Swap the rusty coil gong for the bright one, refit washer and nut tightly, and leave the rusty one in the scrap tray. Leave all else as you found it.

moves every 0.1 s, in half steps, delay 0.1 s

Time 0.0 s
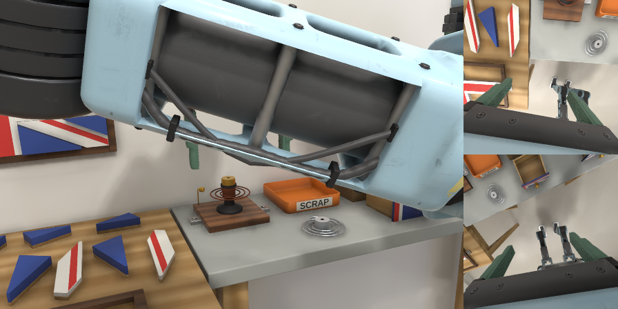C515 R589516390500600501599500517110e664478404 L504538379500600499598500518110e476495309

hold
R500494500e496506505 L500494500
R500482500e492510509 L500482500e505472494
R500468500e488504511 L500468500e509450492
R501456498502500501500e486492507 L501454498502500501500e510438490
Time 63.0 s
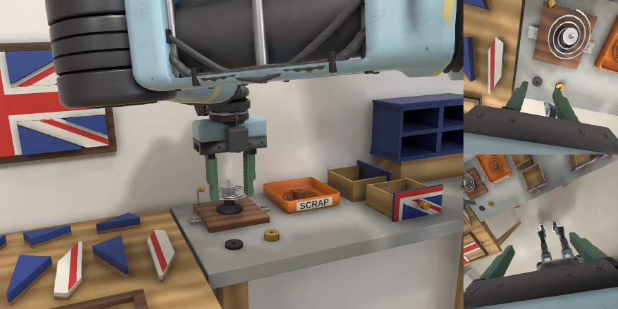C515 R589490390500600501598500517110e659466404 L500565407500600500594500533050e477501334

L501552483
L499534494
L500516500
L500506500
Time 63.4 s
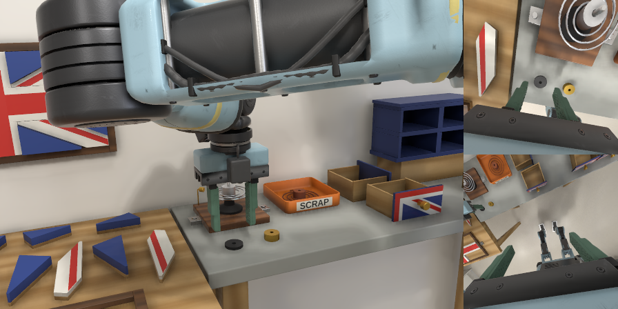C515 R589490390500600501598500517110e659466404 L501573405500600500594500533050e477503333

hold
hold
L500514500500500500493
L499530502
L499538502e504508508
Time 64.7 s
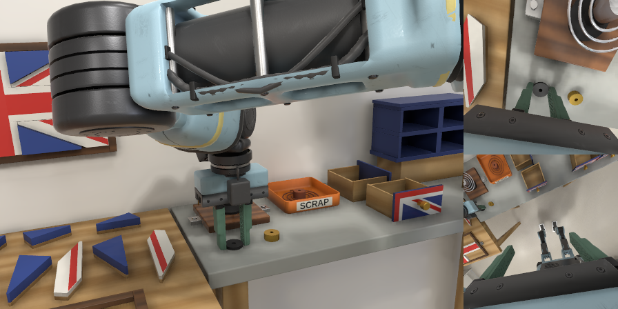C515 R589490390500600501598500517110e659466404 L500581405500600500594500533030e478505334

hold
L500500500
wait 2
L500486500
L502468501
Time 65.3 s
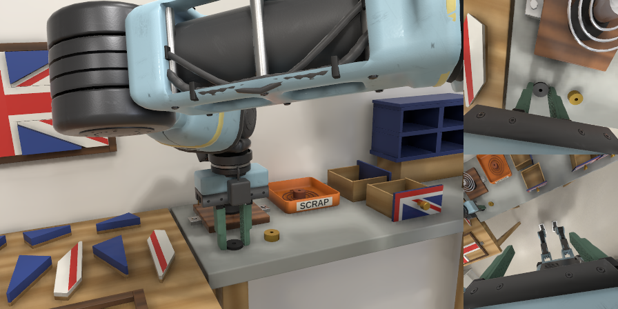C515 R589490390500600501598500517110e659466404 L500581405500600500594500533030e478505334

L501440506
L500418513
L497412532
L497420554
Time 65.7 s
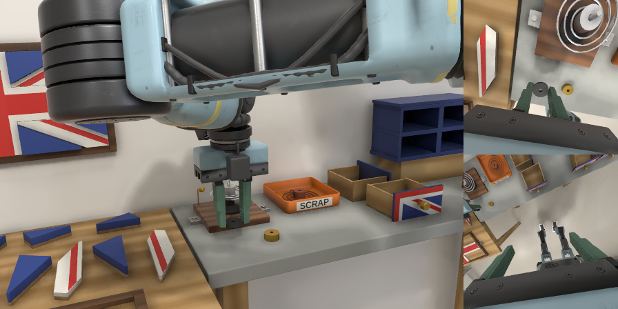C515 R589489390500600501598500517110e659466404 L500566407500600500594500533030e478501335

L495446579e528482567
L494474596
L496496600
L496508590
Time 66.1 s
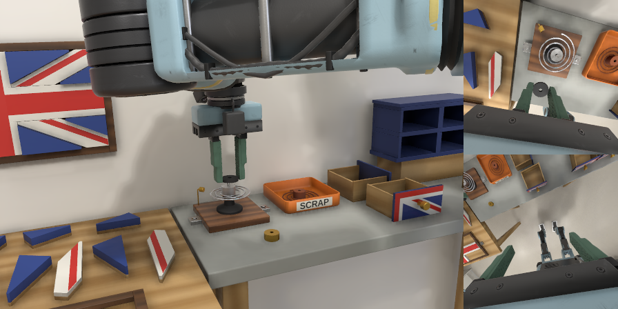C515 R589489390500600501598500517110e659466404 L499557425501600499594500533030e486499352

L496516561
L497522532
L497516510
L497506503
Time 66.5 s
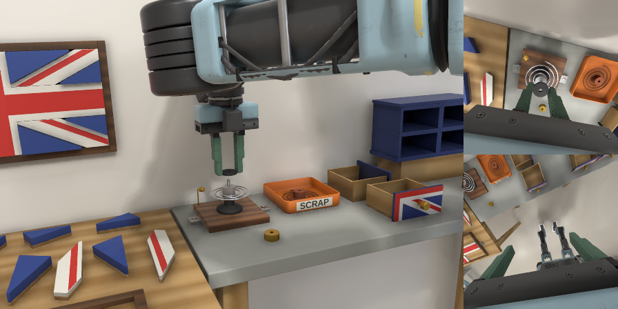C515 R589490390500600501598500517110e659466404 L499560436500600500594500533030e492501360

hold
hold
L500502500
L500506500
L500508500
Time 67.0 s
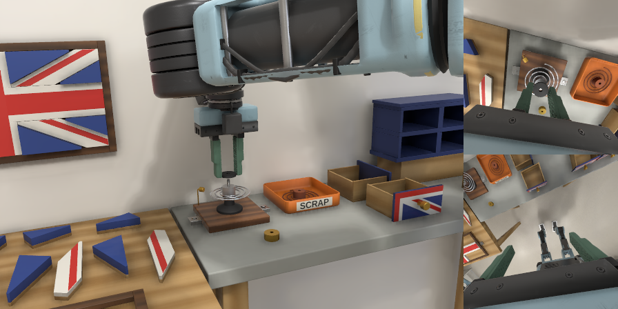C515 R589489390500600501598500517110e659466404 L498560437500600500594500533030e492501360

L500508500
L500508500
L500510500
L500510500
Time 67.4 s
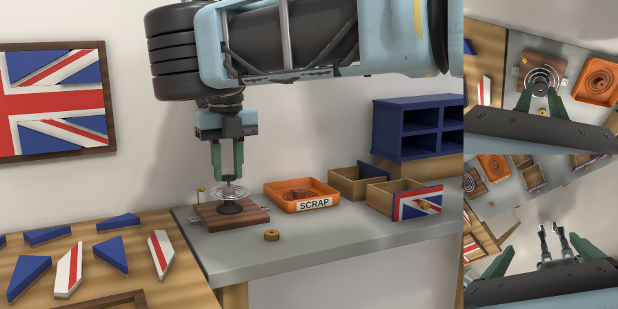C515 R589490390500600501598500517110e659466404 L498562437500600500594500533030e492502360

L500508500
L500508500
L500510500
L500510500500500500516
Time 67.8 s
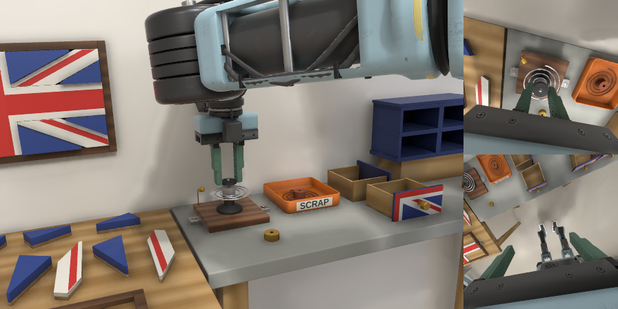C515 R589489390500600501598500517110e659466404 L498564437500600500594500533030e493503360

hold
hold
hold
hold
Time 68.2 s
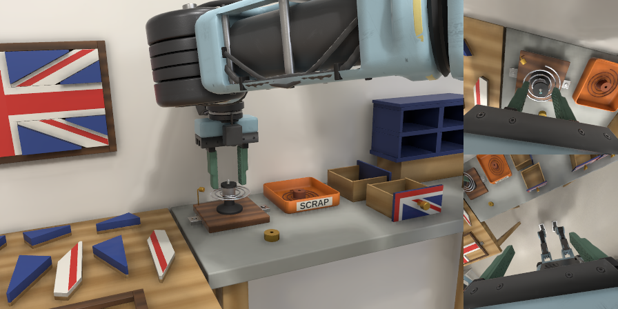C515 R589489390500600501598500517110e659466404 L498565437500600500594500533046e493503360

hold
L500486500500486500504
L503474497500470500500e495482496
L509466486500466500500
L520466470500466500500
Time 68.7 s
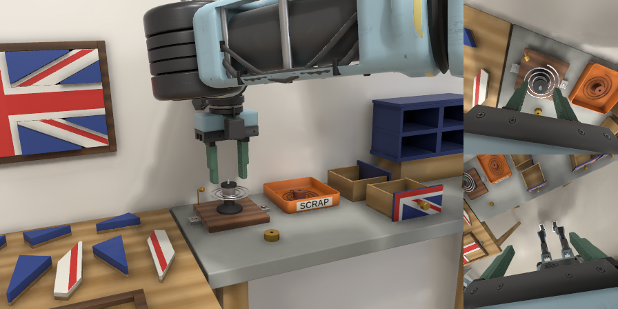C515 R589489390500600501598500517110e659466404 L499561435500600500587500549050e491500359

L537478445500464500500
L551492425500464500500
L557508418500466500500
L556522419498466499500
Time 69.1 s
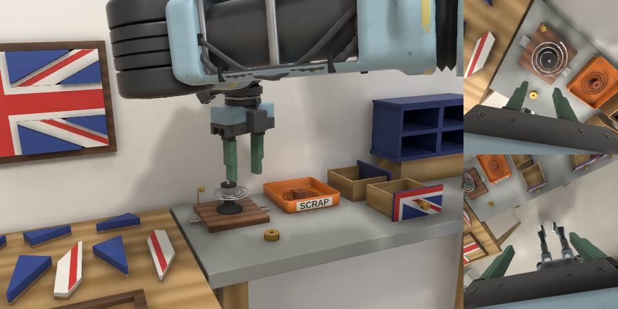C515 R589490390500600501598500517110e659466404 L509558421499600501571500570050e484500348

L545544436498464499500e482512465
L530562457498464499500e491516480
L518556478500466497500
L508538491500468497500
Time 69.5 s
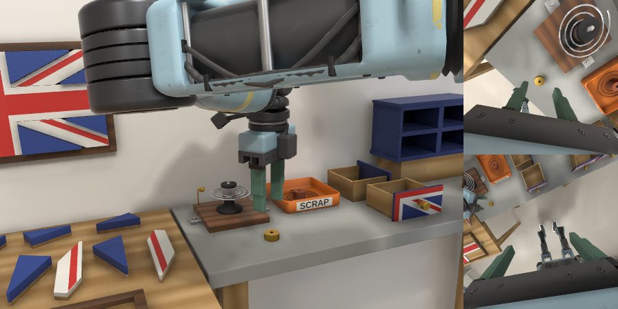C515 R589490390500600501598500517110e659466404 L516569410500600500550500586050e481504343

L500516500500480500500
L500506500
hold
L500500500500500500500
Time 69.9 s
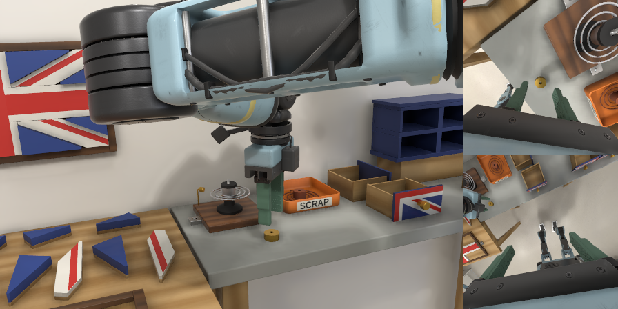C515 R589489390500600501598500517110e659466404 L517571410500600500542500591050e482505343

hold
L500502500500500500493
L500508500
L500516500
L500530500
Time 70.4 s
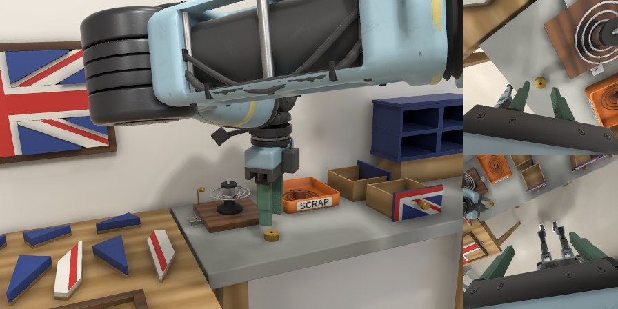C515 R589490390500600501598500517110e659466404 L517573410500600500542500591043e482505343

L500540500
L502534501
L501522498
L500512500
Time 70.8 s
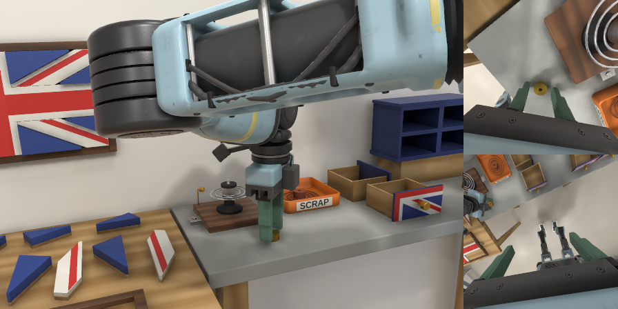C515 R589490390500600501598500517110e659466404 L517580410500600500542500591043e483508343

hold
L500500500
L500500500500500500460
L500500500500500500460
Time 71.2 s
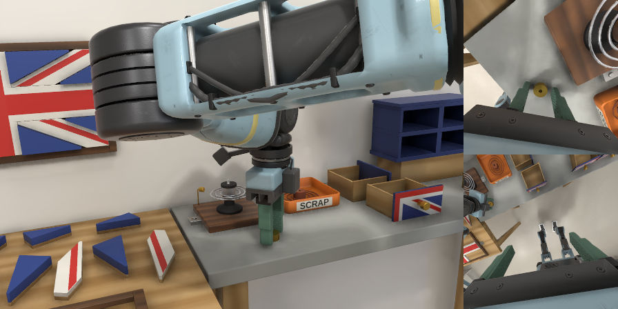C515 R589489390500600501598500517110e659466404 L517580410500600500542500591037e483508343

L500500500500500500463
hold
hold
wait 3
L500486500500484500500
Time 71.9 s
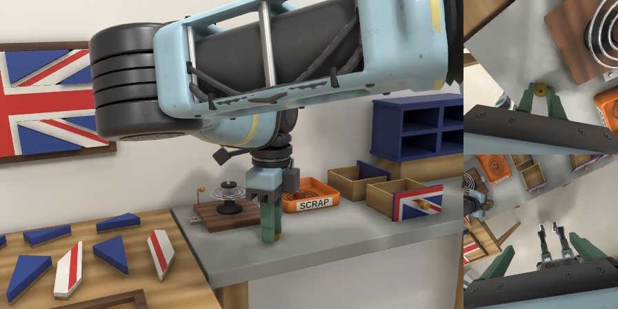C515 R589490390500600501598500517110e659466404 L517580410500600500542500591024e483508343

L500468500500468500500
L496440505500462500500e494474498
L492418509500462500500e494466501
L481410526500462500500e501466511
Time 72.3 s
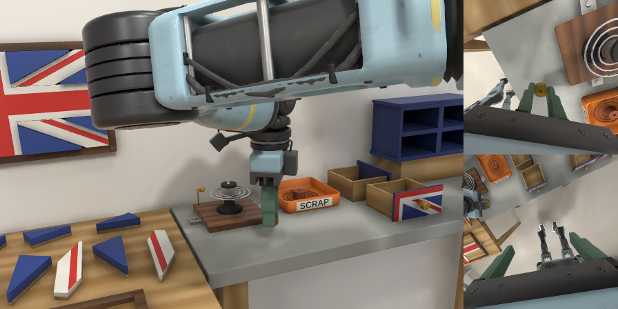C515 R589490390500600501598500517110e659466404 L516568411500600500517500599024e482504343

L469420544500462500500
L457446565500462500500
L445474579500462500500
L444496581500462500500
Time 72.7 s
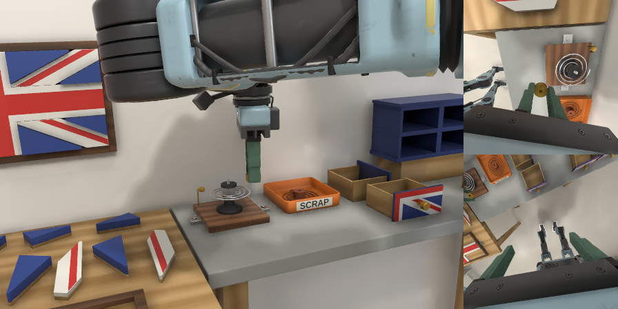C515 R589490390500600501598500517110e659466404 L507556424500600499488501599024e485500351

L449508575502462501500
L464518550502462501500
L481522526502466501500
L491516511502480501500
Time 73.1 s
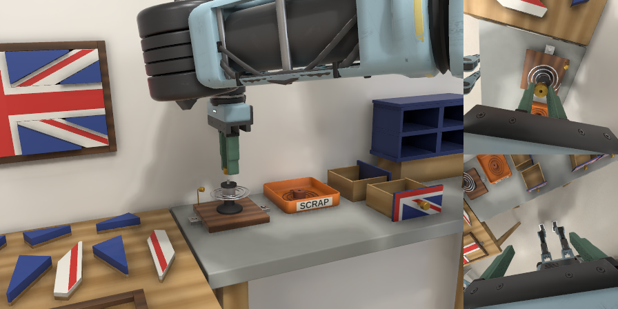C515 R589490390500600501598500517110e659466404 L499559436500600500460500592024e492502359

hold
hold
L501500498500500500500
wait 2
L500504500
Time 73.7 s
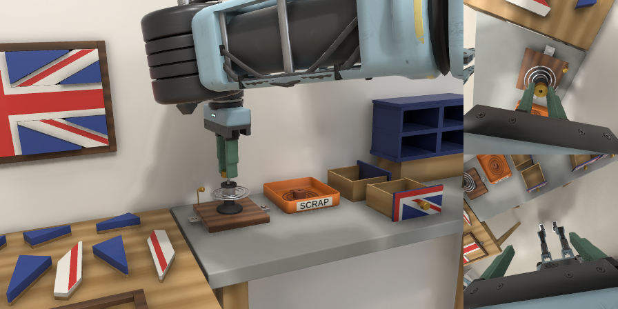C515 R589489390500600501598500517110e659466404 L498560436500600500458500591024e492502359

L500506500
L502508501
L502508501e502496501
L500508500
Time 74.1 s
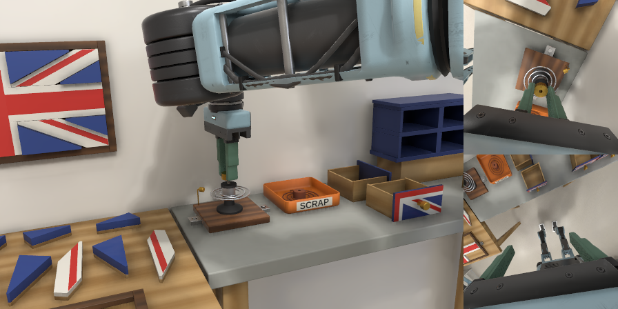C515 R589489390500600501598500517110e659466404 L499562436500600500458500591025e492502360

L500508500
hold
hold
L500502500500548500500
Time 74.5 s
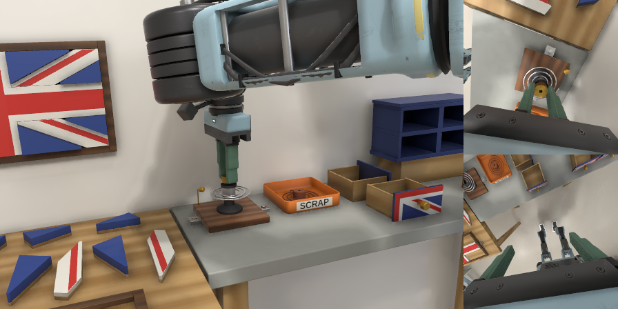C515 R589490390500600501598500517110e659466404 L498562436500600500458500591024e492502360

L500502500500598500500
L500502500500616500500
L500502500500618500500e499494502
L500502500500618500500
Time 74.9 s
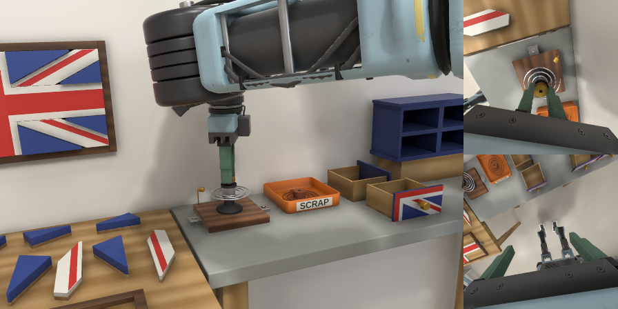C515 R589490390500600501598500517110e659466404 L498562436500600500536500593024e492502360

L500502500500618500500
L500502500499618502500
L500502500500618500500e500494500
L500502500500618500500
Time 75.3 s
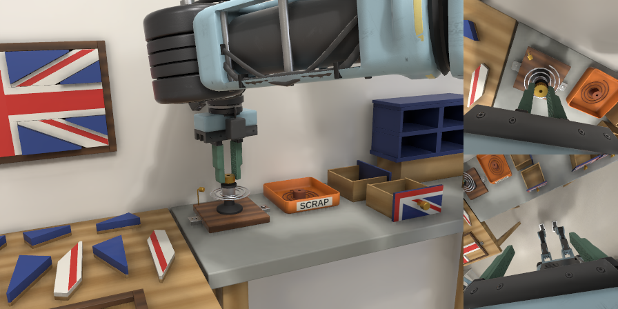C515 R589489390500600501598500517110e659466404 L498562436500600500595500531024e492502360

L500502500500618503500
L500502500500616500500
L500502500500616500500e500496500
L500502500502618501500
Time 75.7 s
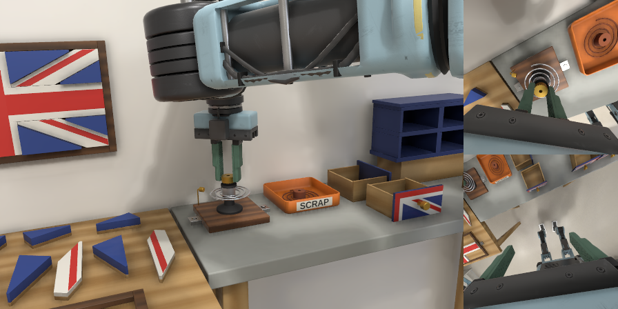C515 R589489390500600501598500517110e659466404 L498563436500600500584500446024e492501360

L500502500500618500500
L500502500499618502500
L500502500500618503500e500496500
L500502500502618501500
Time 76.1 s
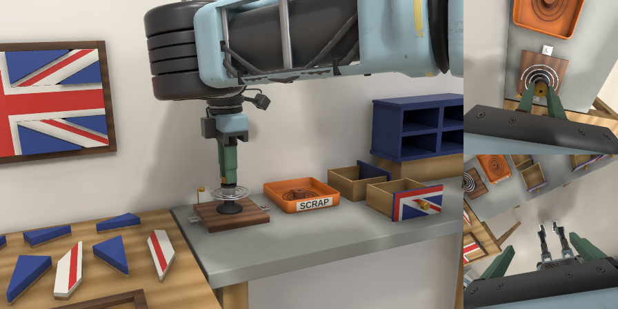C515 R589489390500600501598500517110e659466404 L498563436500600500511500401024e492501360

L500502500500602500510
L500502500500518500500
L500500500500430500500e498496499
L500498500502390501500
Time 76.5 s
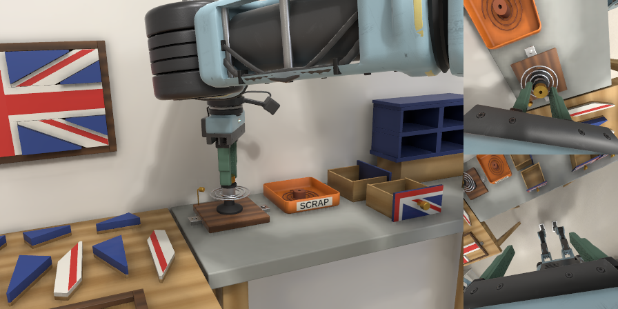C515 R589490390500600501598500517110e659466404 L498563436500600499495499400034e492501360

L500498500502384501500
L500500500501382498500
L499500502501382498500e500498500
L499500502500382500500
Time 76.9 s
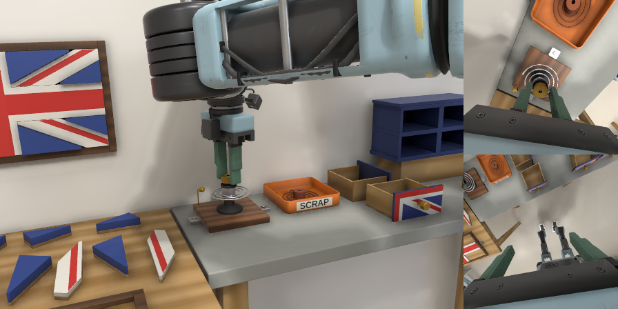C515 R589489390500600501598500517110e659466404 L498563436500600500574500433034e492501360

L500498500500384500500
L501500498498384499500e500500500
L500498500501382498500
L500500500500382500500
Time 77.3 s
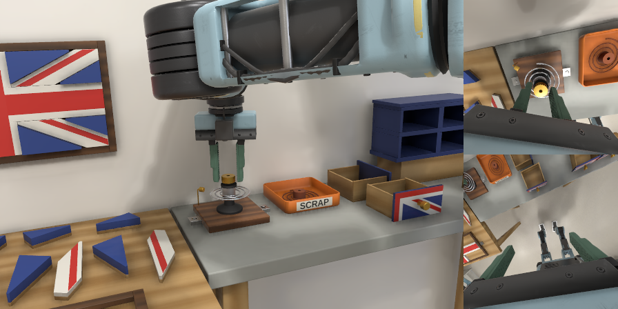C515 R589490390500600501598500517110e659466404 L498562436500600500599500515034e492501360

L500500500500382500500
L502500501500382500500e501498498
L500500500500384500500
L500500500501384498500
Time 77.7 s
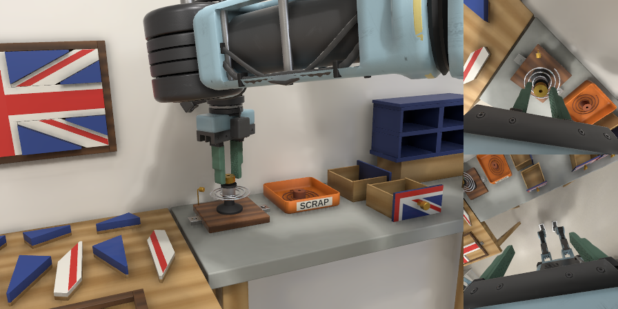C515 R589489390500600501598500517110e659466404 L498562436500600500551500586034e492502360

L500500500501382498500e498500499
L498500499500382500500
L500498500500398500465
L501502498500482500500
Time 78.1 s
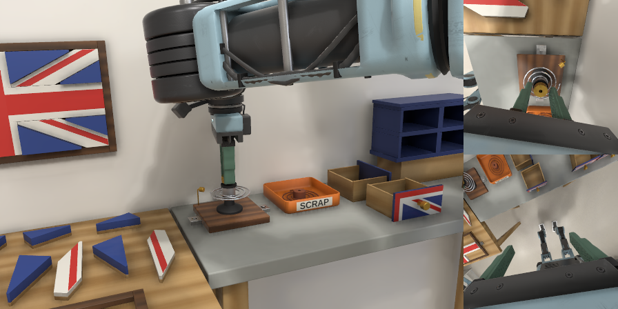C515 R589490390500600501598500517110e659466404 L498562436500600500470500595031e492502360

L500500500500570500500
L500502500500610500500e500494500
L500502500500616500500
L500502500500618500500
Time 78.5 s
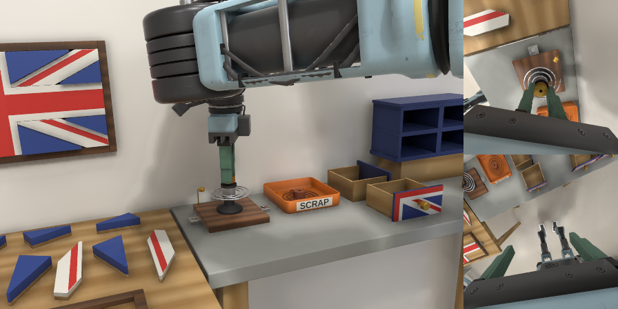C515 R589489390500600501598500517110e659466404 L498562436500600500536500593025e492502360

L500502500500618500500
L500502500500618500500e499494502
L500502500500616500500
L500502500500618500500
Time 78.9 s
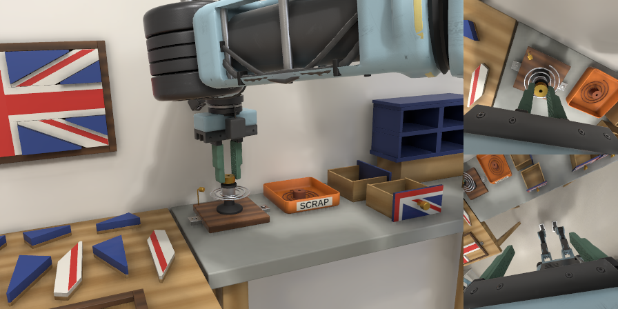C515 R589490390500600501598500517110e659466404 L498562436500600500595500531025e492501360

L500502500502618501500
L500502500502618501500e500496500
L500502500499618502500
L500502500499618502500
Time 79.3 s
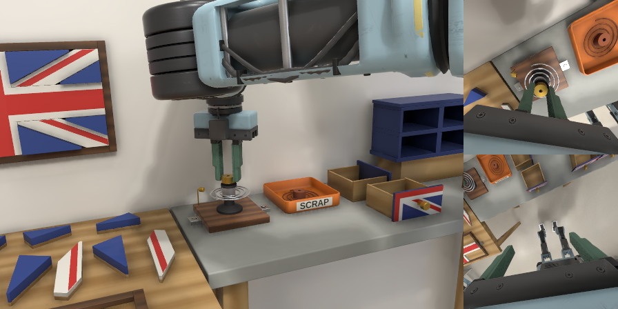C515 R589489390500600501598500517110e659466404 L498562436500600500584500446025e492501360

L500502500502616501500
L500502500502616501500e497494500
L500502500502618501500
L500502500502618501500
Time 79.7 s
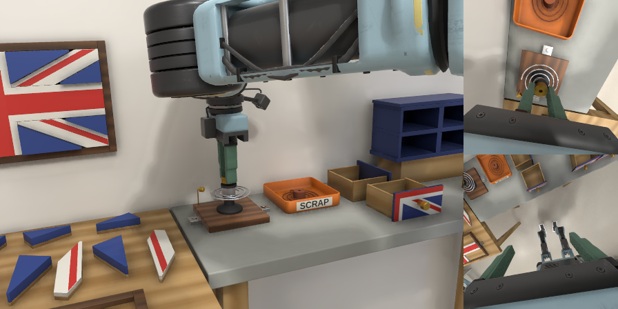C515 R589490390500600501598500517110e659466404 L498562436500600500511500401025e492501360

L500502500500602500510
L500502500500520500509
L500500500502430501500e498496499
L500498500502390501500
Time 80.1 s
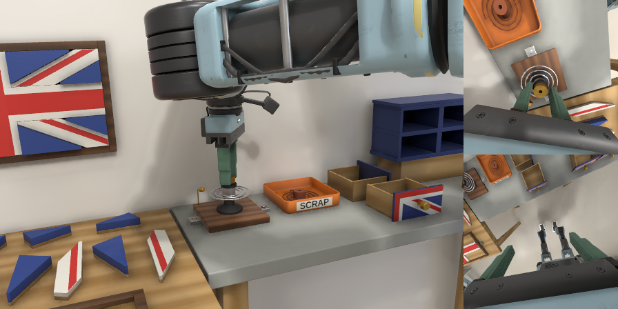C515 R589489390500600501598500517110e659466404 L498563436500600500495500400034e492501360

L500498500500384500500
L500502500498382499500e502500501
L499500502500382500500
L500498500500382500500
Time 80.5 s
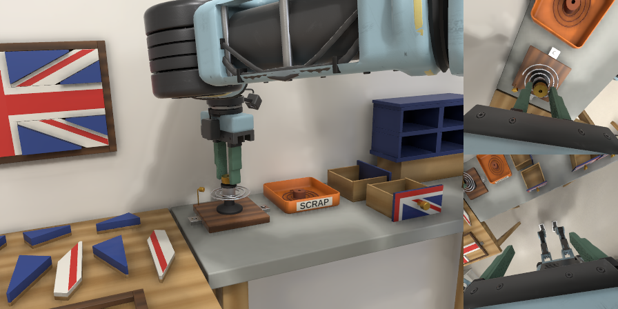C515 R589490390500600501598500517110e659466404 L498563436500600500574500433034e492501360

L501500498500382500500
L500500500500382500500e500498500
L500500500501382498500
L500500500501384498500
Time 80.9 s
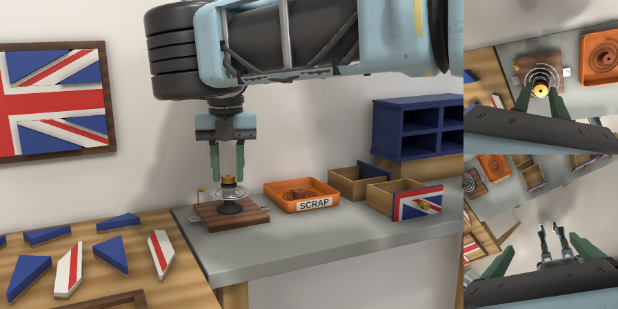C515 R589490390500600501598500517110e659466404 L498563436500600500599500515034e492501360

L500500500500382500500
L502500501500382500500e502498501
L500502500500382500500
L500500500500382500500
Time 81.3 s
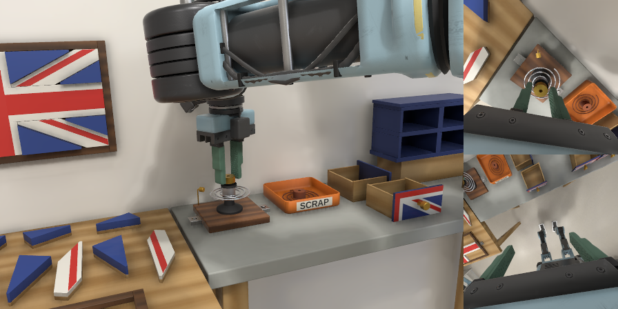C515 R589489390500600501598500517110e659466404 L498562436500600500551500586034e492502360

L500502500498384499500e502500501
L500500500501384498500
L500498500500390500500
L500500500500430500500
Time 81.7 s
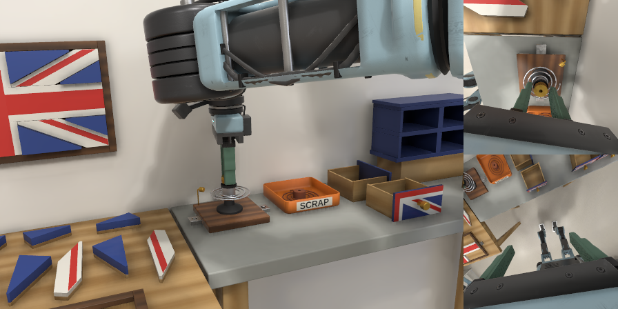C515 R589490390500600501598500517110e659466404 L498563436500600500467500595034e492502360

hold
hold
L498500499500500500500
hold
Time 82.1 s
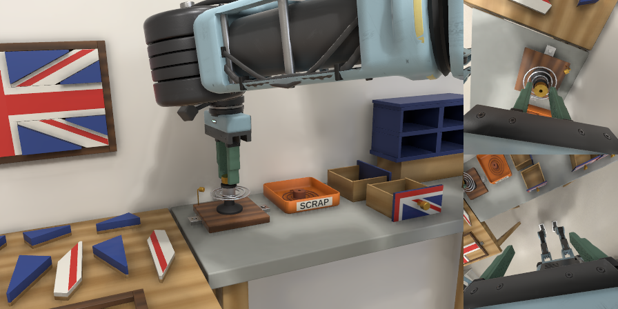C515 R589489390500600501598500517110e659466404 L498563436500600500457500590034e492503360

L500500500500508500466
L500500500500550500500
L500500500500594500500e500494500
L500500500500614500500
